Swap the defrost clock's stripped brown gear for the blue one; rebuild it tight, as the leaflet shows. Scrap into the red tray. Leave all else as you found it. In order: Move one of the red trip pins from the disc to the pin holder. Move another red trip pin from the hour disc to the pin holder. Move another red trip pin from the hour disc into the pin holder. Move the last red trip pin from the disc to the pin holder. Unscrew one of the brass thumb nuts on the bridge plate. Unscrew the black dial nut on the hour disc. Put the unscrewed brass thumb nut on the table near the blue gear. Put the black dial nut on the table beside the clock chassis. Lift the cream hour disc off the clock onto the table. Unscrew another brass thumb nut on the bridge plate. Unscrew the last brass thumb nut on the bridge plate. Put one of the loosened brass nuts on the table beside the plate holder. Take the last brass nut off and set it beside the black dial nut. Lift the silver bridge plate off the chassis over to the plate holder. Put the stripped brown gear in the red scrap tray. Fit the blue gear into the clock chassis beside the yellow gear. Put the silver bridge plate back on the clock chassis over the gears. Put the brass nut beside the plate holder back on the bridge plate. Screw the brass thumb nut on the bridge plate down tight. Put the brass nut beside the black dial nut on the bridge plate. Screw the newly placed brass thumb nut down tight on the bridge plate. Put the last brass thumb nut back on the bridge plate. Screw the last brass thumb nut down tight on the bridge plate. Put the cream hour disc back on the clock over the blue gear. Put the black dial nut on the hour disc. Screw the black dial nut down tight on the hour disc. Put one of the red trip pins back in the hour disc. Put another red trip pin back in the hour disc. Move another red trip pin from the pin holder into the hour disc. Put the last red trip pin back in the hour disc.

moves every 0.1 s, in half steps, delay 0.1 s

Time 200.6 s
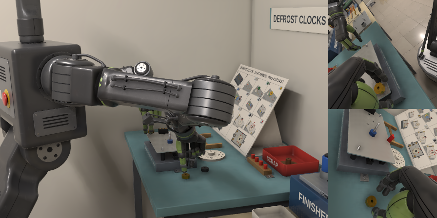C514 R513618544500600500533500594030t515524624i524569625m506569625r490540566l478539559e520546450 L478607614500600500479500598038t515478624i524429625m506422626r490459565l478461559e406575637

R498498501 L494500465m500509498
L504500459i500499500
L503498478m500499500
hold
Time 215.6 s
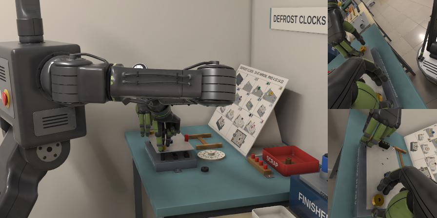C514 R495608565500600500526500596034t515522624i524571625m506572625r490540566l479539559e526542477 L477608609500600500479500598035t515478624i524428625m506428625r490459565l478461559e404577636

R534500506 L537498482
R500498527 L528498496
R476496530 L524498503t496497500
R473500515 L525498501t491495499
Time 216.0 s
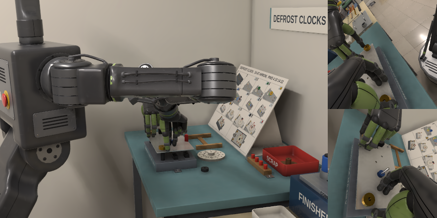C514 R500608567500600500526500597034t515522624i524571625m506572625r490540566l479539559e526541477 L483608607499600500479500598039t522482625i524428625m506428625r490459565l478461559e410577635

R474498505 L523498507t490493499
R471498506t508505500 L514496523t490490498
R464498502t511507500 L500496535t494490498
R452498492t513510500 L483498541t500498500
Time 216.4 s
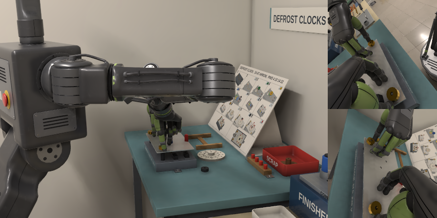C514 R496608569500600499526500596042t507515624i524571625m506572625r490540566l479539559e526541482 L488608609500600500479500598036t513479624i524428625m506428625r490459565l478461559e414575634

R454498473t511512499 L472500529t503501501
R470500453t501503500 L470498510t504503501
R498498458t497499500 L469498499i500506500
R523498480t495497500 L468500496i500509499
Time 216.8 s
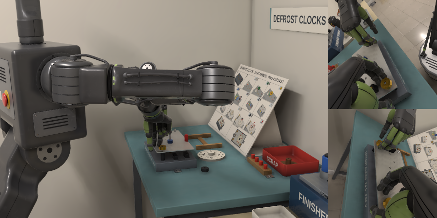C514 R487608563500600500526500596032t519525624i524571625m506572626r490540566l479539559e526543478 L483608615501600500479501598039t514477624i524422626m506426626r490459565l478461559e409575636

R538498491 L464500502i500508499
R547500489m498494498 L461500505m501507498
R543500484m498490497 L476500491i500499500m501510497
R540500477i499496500m499491498 L496500463m500511497
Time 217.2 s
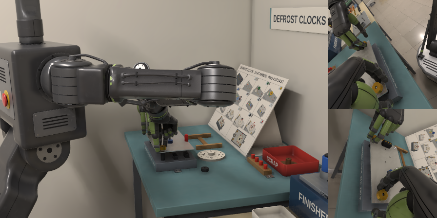C514 R493608562500600500525500597039t515522624i525575626m507578626r490540566l479539559e526542473 L477608615500600500479500598037t515478624i524431625m506421627r490459565l478461559e404576637

R534500491i498492500m500497500 L519498449m500504499
R527500523i498490499m500501500 L537496455m500499501
R507498546i499495499m501502500 L537496476m500497501
R484498552i500500499m500502501 L525498499
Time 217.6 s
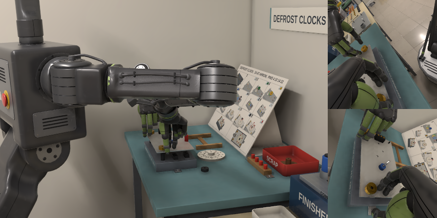C514 R501608562500600500526500596033t515522624i523571626m506570625r490540566l479539559e526541471 L480608607500600500479500598034t515478624i524429625m507431624r490459565l478461559e407578635

R473498536i501502501 L523498507t495496499
R475498513i501502500 L525498501t491495499
R474498505t505503501e501496519 L525498508t488494499
R472498508t509505501e499500525 L520496525
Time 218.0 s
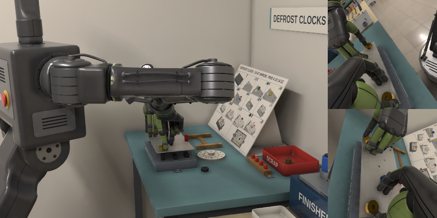C514 R497608569501600499527501596039t508518624i524571626m506572626r490540566l479539559e526542480 L484608607499600500479500598040t525483625i524429625m507428625r490459565l478461559e412577634

R467498505t511508500i500501500e501502519 L511496526t487489498
R457498491t511512500e499512510 L499500516t498497499
R460498486t507513499e498512506 Lt502501500
R480496490t500503500e500502500 Lt505503501
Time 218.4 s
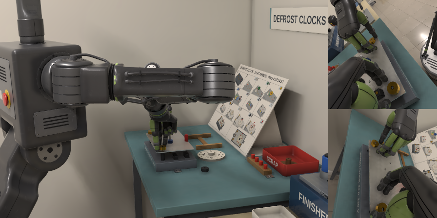C514 R491608569500600500526500596036t517521625i524572625m506572626r490540566l479539559e526542483 L488609612500600500479500598032t510475623i524429625m507428625r490459565l478461559e414575633

Rt497499500
Rt496497500
hold
Rt499498500
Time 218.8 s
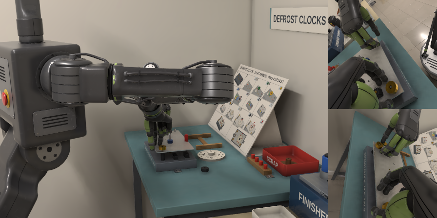C514 R488608568500600500526500596033t516523625i524572625m506572626r490540566l479539559e526543484 L487608612500600500479500598035t515478624i524429625m507428625r490459565l478461559e414575634

R496498493 Lt500499500
R492498472 L495496496500496500500t501491498i499504499m500504499
R492500456 L493498496500490500500t500499500i500499500m499500500
R510498467 L490500497500482500500t501488498i499505500m500505499r500500499l500499499
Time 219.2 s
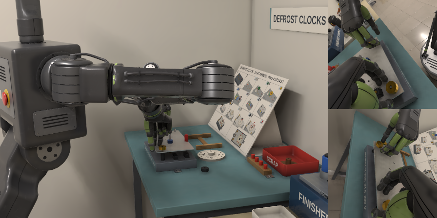C514 R488608566500600500526500596035t515522624i524572625m506572626r490540566l479539559e526543481 L487608612500600500478500598032t515476624i524429625m507429625r490459565l478461559e413575634

R529498486 L487500496500476500500t499503501i500498501m500499501r500501501l500500501
R544500492m499495498 L485500495500474500500t500491498i500504499m500505499r500500499l501499499
R548502485m499491498 L487500494500476500500t500505501i501499500m500499501r500500501l501500501
R542500477m499490497 L491500495500482500500t500505501
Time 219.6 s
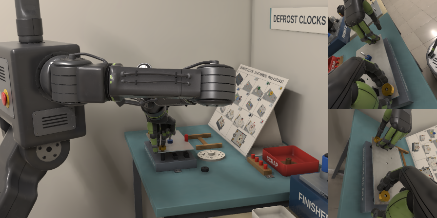C514 R493608562500600500526500597039t515522624i525574625m506577626r490540566l479539559e526541473 L484609612500600500460500592024t514471623i523432625m506433624r490460565l479461559e405577635

R537500480i498495500m500493498 L493500494500488500500t501504501i500502501m500503501
R529500509i498490500m499500500
R515498540i499492499m500502501 L497500497502500501500i500503500m500505500
R496498553i500498500m500503501 L498500501502504501500i500504500m500505500
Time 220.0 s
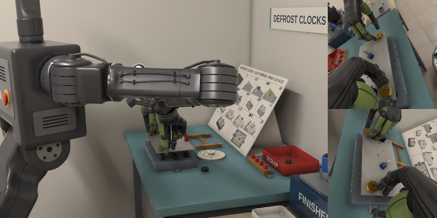C514 R501608562500600500526500596034t515521624i523571626m506569624r490540566l479539559e526541472 L483609611500600500454500589026t515475624i523435625m506435625r490459566l479461560e403578636

R478498546i500501500 L498500501500504500500i500504500m500505500
R472498523 L498500499500504500500i500504500m500505500
R473498506t501501500 L498502499500504500500t500499500i501500500m500501500
R471498506t505504500i500501500 Lt501490498i500503499m500504498r500500499l500500499
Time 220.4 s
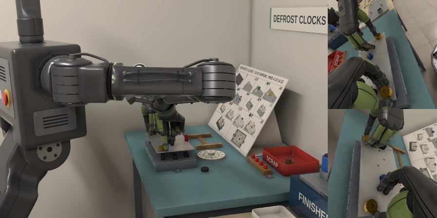C514 R498609569501600499527500596038t510518624i523571625m506572625r490540566l479539559e526542480 L484609611500600500456500590021t515475624i524438625m506440626r490459566l479461560e404578636

R468498509t508505500 L496500501500502500500t502478494i499508497m499508496r500500497l500500498
R460498501t510509500 Lt503468488i498513495m499513493l500500497
R455496489t510512499 L498500501500502500500t503469488m499514493r500500497
R471498487t504507499e501498504 Lt504469488i497513495m500516492r500500497l501499497
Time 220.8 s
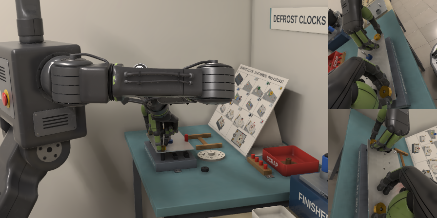C514 R492608570500600500526500597039t515518625i523572625m506572625r490540566l479539559e526543483 L483609611500600500457500590017t515472624i524440624m506440625r490459564l479461558e404578636

Rt498500500 Lr500500497e501494504
Lr500500497l501499498
Rt497497500 Lt504470488r500500497l500500498
hold
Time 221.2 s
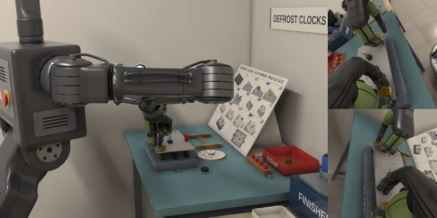C514 R488608568500600500526500596033t516523624i523572625m506572625r490540566l479539559e526542484 L484609611500600500458500591016t515471624i523440624m508440625r490459560l479460555e404577636

Rt499499500 Lm497516493r500499497l500500498
L496500499500502500500
L498500499500504500500
L498500499500508500500r500499499l500499499
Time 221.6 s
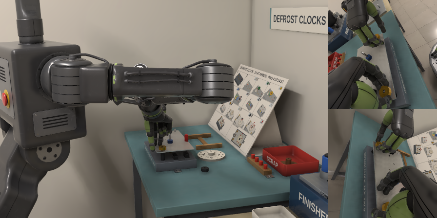C514 R488608568500600500526500596035t515522624i523572625m506572625r490540566l479539559e526542484 L483609611500600500459500591016t515471624i523440624m505440625r490459557l479460552e404577636

L498500499502520501500
L498500499502532501500
L498500499500538500500r499499499l500499499
L498500499500538500500
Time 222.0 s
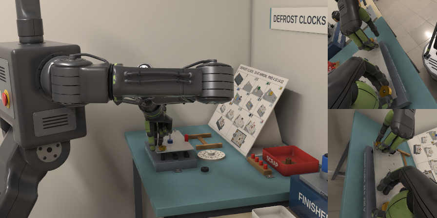C514 R488608568500600500526500596035t515522624i523572625m506572625r490540566l479539559e526542484 L483609611500600500475500597015t517471624i522440624m504442625r490458556l478459551e408576635

L496500501502540501500t499470488m501514493
L496500501502540501500
L496500501502540501500t496471488i499516494
L496500501500540500500e531476495
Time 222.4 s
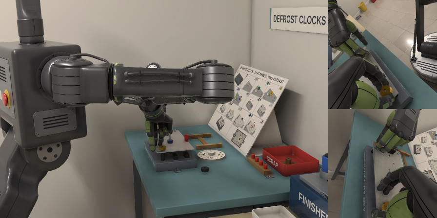C514 R489608568500600500526500596035t515522624i523572625m506572625r490540566l479539559e526542484 L484609611500600500504500600015t521471624i522439625m506442624r490457556l478458551e415574634

L494500500500534500500e525470501
L493500502502528501500t493471488i498515495m499512494e520472502
L493500502502522501500
L495500503500514500500e512484502
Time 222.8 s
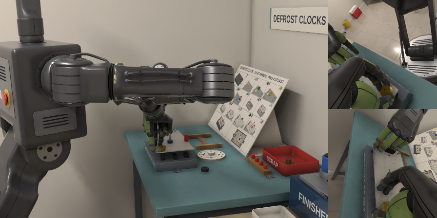C514 R489608568500600500526500596035t515522624i523572625m506572625r490540566l479539559e526542484 L484609611500600500526500596015t521470624i524439625m506443624r490457556l478458551e420569633

L495500503500510500500
L495500503500510500500t491471488
L496500501502512501500e509490498
L496500501502512501500
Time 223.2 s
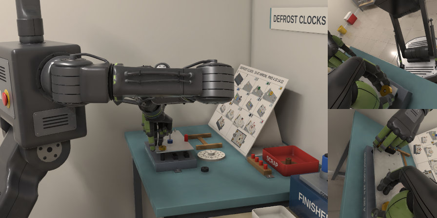C514 R488608568500600500526500596035t515522624i523572625m506572625r490540566l479539559e526542484 L483609611500600499533501594014t521470624i525440625m505443625r490457556l478458551e422567634

L496500501500510500500
L496500501501510498500t490471488e508488500
L496500501502512499500
L496500501502512501500t489471488
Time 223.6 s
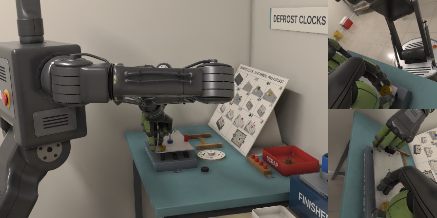C514 R488608568500600500526500596035t515522624i523572625m506572625r490540566l479539559e526542484 L483609611500600500540500592014t521470624i525440625m505443625r490457556l478458551e423564634

R498498499 L498498499500498500500
Lt487472488
hold
hold
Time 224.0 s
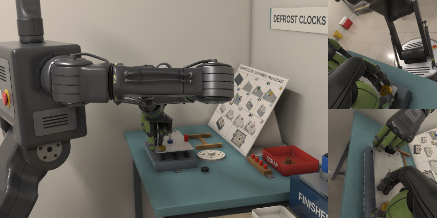C514 R488608568500600500526500596035t515522624i523572625m506572625r490540566l479539559e526542484 L483609611500600499539501592014t520470624i525440625m505442625r490457556l478458551e423564634

hold
R493498475 L498498499500500500500t491480492i497510496m501510495
R491498453 Lt497494499i499503499m500503499
R507498464 L497496497501498498500t500501500i500499500m500499500
R527500485 Lt500503500i500497500m500497500
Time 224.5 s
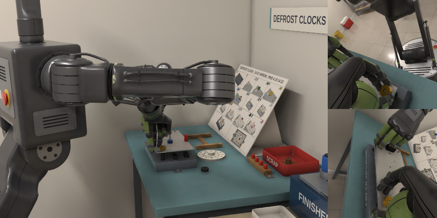C514 R488608563500600500526500596035t515522624i523572625m506572625r490540566l479539559e526542479 L484609611500600499538501592015t519470624i525439625m505441625r490457556l478458551e423564634

R542500492 L498498499500498500500t499504500i500494500m500493500
R548500487m498492499 Lt497509500i500490500m501487500r500503503l500501501
R542500479m499490498 L501496498502498501500t496506500i499492500m501487499r500502506l501502505
R540502479i499495499m500493498 L499492496502496501500t497503500i499494500m501492500r500501505l501503505
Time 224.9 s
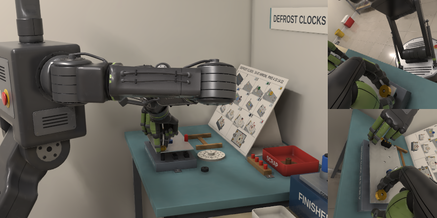C514 R494608562500600500526500597039t515522624i525576626m506575626r490540566l479539559e526541473 L483609611500600499537501593027t519476624i525433625m505434625r490458556l478458551e423564634

R530500505i499491499m500499500 L499480496t498499500i499498500m501499500r500500503l501501506
R516498536i499492499m500502501 L500468500t499496500i500502500m501504500r500500505l500501505
R496496553i500499500 L504468514498490499500t499497500m501504500
R479498548i500501500m500502500 L510476528498478499500t500493499i500503500
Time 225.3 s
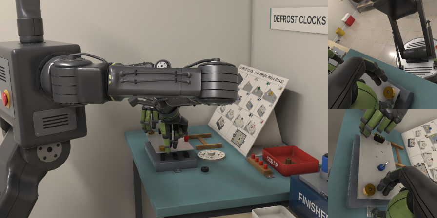C514 R501608563500600500526500596033t515522624i524570625m506570625r490540566l479539559e526540472 L484605611500600500535500594035t516478624i524428625m506428625r490460562l479461558e423563635

R471500527 L516486538500470500500t499499500
R472498508 L518494543500464500500t500490498i499504499m499504499r500500499l501499499
R472498504t506503500 L520498544501462498500t500501500i499500500m499500500r500500501l501500500
R469498507t509505500 L519498548501462498500t500503501i500499501m500500501
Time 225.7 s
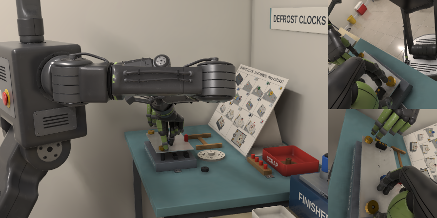C514 R497608569500600499527500596038t508518624i524571625m506572625r490540566l479539559e526541480 L487602619500600499515501599027t515473624i524432625m506431625r490460565l478461559e422561636

R460498501t511508500 L518496549500462500500
R457498489t511511500 L518498549500462500500
R492498479e501496482 L520500544502462499500
R531498474t499501500e501486461 L518502539502462499500
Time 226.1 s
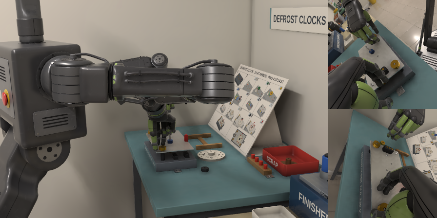C514 R490608569500600500526500597034t517522624i524571625m506572625r490540566l479539559e526543483 L492602629500600499485501599030t515475624i524431626m506431626r490460566l479461560e421560637

R531498480t496498500 L514504529500464500500
L512512522500466500500
R501498498 L511538524501478498500e503508497
L511564526e521510485
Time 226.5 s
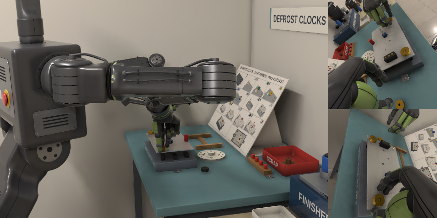C514 R495609565500600500526500596034t516523624i524571625m506572625r490540566l479539559e526541478 L496604637500600500459500591030t515476625i524431626m506431626r490460566l479461560e419560638

R500498500 L506562516
L501542502502500501500
L499520498
hold
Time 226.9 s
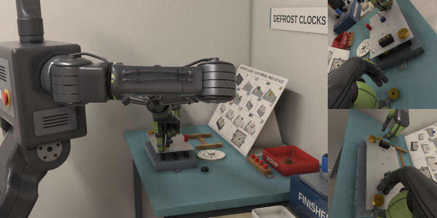C514 R495609566500600500526500596034t515522624i524571625m506572625r490540566l479539559e526541478 L497616641500600500456500590030t515476625i524431626m506431626r490460566l479461560e422563635

hold
hold
R524498497 L499512498
R545498497 L499528498
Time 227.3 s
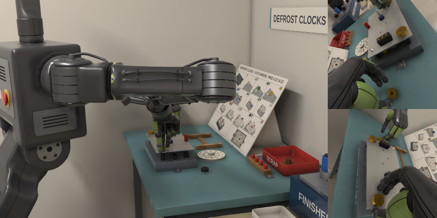C514 R495608565500600500526500597034t515522624i524571625m506572625r490540566l479539559e526540476 L497617640500600500456500590030t515476625i524431626m506431626r490460566l479461560e422564635

R523498513 L501534496
R489498530 L501528498
R472498523 L498518499
R472498508 L496506499t500494500i500507500m500506500
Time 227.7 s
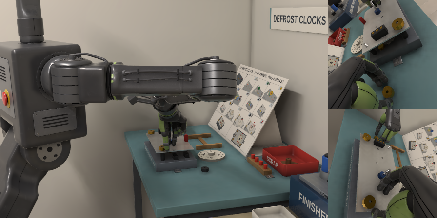C514 R499608569500600500526500596037t512520624i524571625m506572625r490540566l479539559e526540480 L498624640500600500456500590030t515476625i524431626m506431626r490460566l479461560e424566633

R471498506t505503500 L497500497500498500500
R468498509t509504500 Lt500494500i500507500m500506500
R458498500t511507500 L496500501500496500500t500495499i500508499m500506499
R452498486t512511500 Lt500500499i500502499m500506499
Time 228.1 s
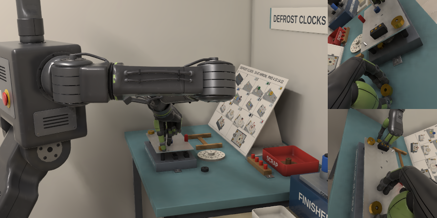C514 R495609569500600500526500596043t508514624i524571625m506572625r490540566l479539559e526541482 L498624640500600500455500589021t515471625i524436626m506436626r490460566l479461560e424566633

R460500465t506509499 L495500503500498500500m500506500
R479500452t499501500 L496500499500496500500t501492498i499506498m500502499r500500499
R509498463t497498500 Lt502484496i499509498m500503498r500500497l500500498
R532498485t496497500 L499500498500496500500t502478494i498511497m499505496l501500497
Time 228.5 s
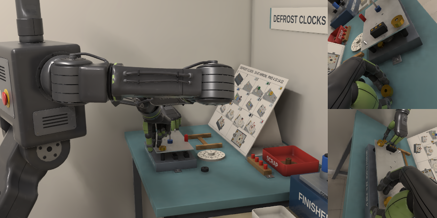C514 R487609564500600500526500596032t519525624i524571625m506572625r490540566l479539559e526543480 L498625640500600500453500588019t515473624i524438625m507441626r490460566l479461560e423567633

R544500492 Lt502482496i498509498m499505498r500500497
R550500488m498494499 L499500498500498500500t502486496m500504498r500500497l501499497
R544500478m498491498 L499500496502498501500t503485496i498510497m500505498r500500497
R542500477m499492498 L499500496t503483495i498511496r500500497l500500498
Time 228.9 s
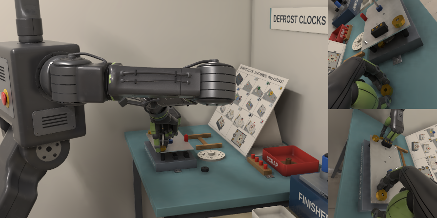C514 R495608561500600500525500597039t515522624i526577626m506575626r490540566l479539559e526541471 L497624641500600499451501587016t514470624i524438626m506440625r490460562l479461556e422567633

R532500504i497491499m500498499 Lt503482494i498511496m500506497r500499497l500500498
R521498534i498491499m500501500e505488533 Ll500500498
R509496532i500498500m501502501 Lt503484495i498510497m500504498r500499497l500499498
R500498513i501501500 Lt503483495m499505498l500499498
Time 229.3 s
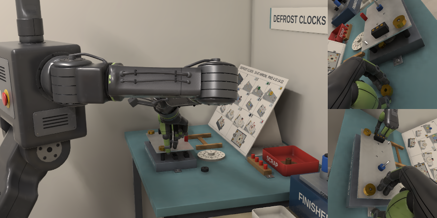C514 R501609563500600500526500596034t515522624i523571625m506570624r490540566l479539559e526539472 L498625640500600500451500587016t514470624i524438626m506441624r490459559l479461553e422567634

Lt504482494i498511497r500499498
Ll500499499
R498498501 L498498499r500499499l500499499
R486498519 L498486499
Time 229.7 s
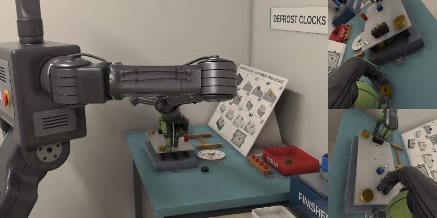C514 R501609564500600500526500596035t515522624i524572625m507572625r490540566l479539559e526539474 L498624640500600500451500587016t514469624i524437626m506441624r490458557l478459551e421567634

R475498534 L498470499
R472498525 L498442499t502488497i498511497m501503499r499499499
R473496506 L497420495
R472496504t505504500 L503410482500504500500e499462510
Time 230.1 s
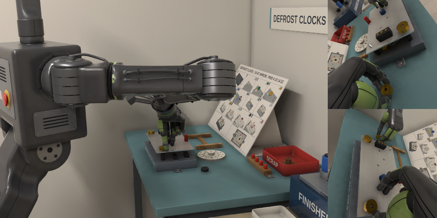C514 R498609569500600499527500596038t510518624i524572625m507572625r490540566l479539559e526540480 L498618640500600500451500587016t515469624i524437626m506441625r490458556l478459551e420565635

R469498507t509505501 L510418467500508500500e513462504
R458498500t512508501 L520444448500518500500
R453498488t515511500 L527474431498528499500
R492498479t509510499 L531490424500532500500
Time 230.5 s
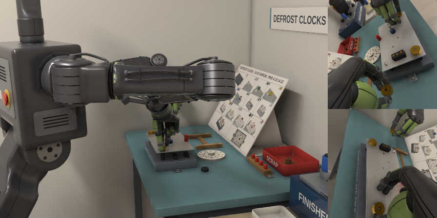C514 R492609569500600500526500597040t512517625i524572625m507572625r490540566l479539559e526541483 L501602633500600501457499590016t515470624i524437626m507441625r489457556l478459551e422559636

R531498474t499501500 L531496426500530500500
R531498480t496498500 L524498440500522500500
R513498491t495497500 L516498461500514500500
L505498483
